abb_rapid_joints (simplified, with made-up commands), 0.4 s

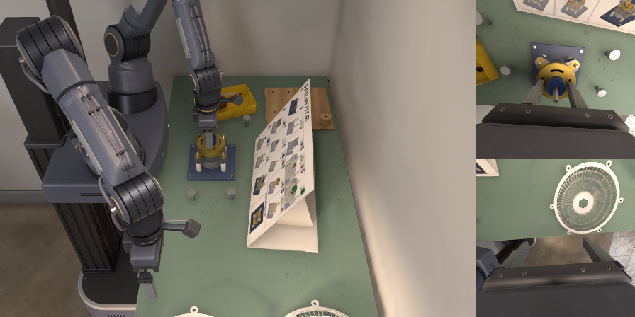R joints 21 1 -37 101 -11 62 -53, 231 -542 256, 0 0 -100, 0 -100 0, 110. L joints -41 44 -1 118 -27 34 65, 313 -19 112, 0 0 -100, 0 -100 0, 48. Torso joints 580. Base. Camera 402 -1026 1086, 0 69 -73, 100 0 0
T_ROB_R: MoveAbsJ [20.7,1.1,-36.8,100.7,-11.4,61.8,-53.4], v10, fine, tool0;
T_ROB_R: g_MoveTo 110.0;
T_ROB_L: MoveAbsJ [-41.1,43.7,-0.7,118.3,-27.1,34.2,64.9], v10, fine, tool0;
T_ROB_L: g_MoveTo 47.6;
Set_torso [580.1];
Set_base [0.0,0.0,0.0];

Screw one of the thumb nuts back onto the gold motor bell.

T_ROB_L: MoveAbsJ [-41.7,36.7,0.7,117.0,-23.0,42.2,65.6], v150, fine, tool0;
Set_base [0.0,0.1,0.0];
